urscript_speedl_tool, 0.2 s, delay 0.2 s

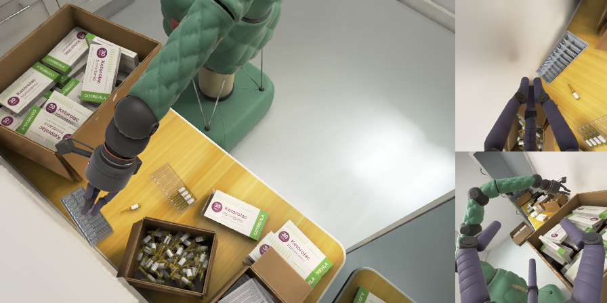R -323 567 750, 59 7 -81, -81 3 -59, 102. L -225 736 231, -45 78 -44, -27 35 90, 10. Camera 884, 7 89 45, 100 -8 0

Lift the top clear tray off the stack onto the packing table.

speedl(in_tool([0.000, 0.000, 0.000, 0.00, 0.00, 0.00]), a=5) # right
rq_move(0) # right
speedl(in_tool([-0.028, -0.002, 0.064, 0.00, 0.00, 0.00]), a=5) # left
rq_move(229) # left
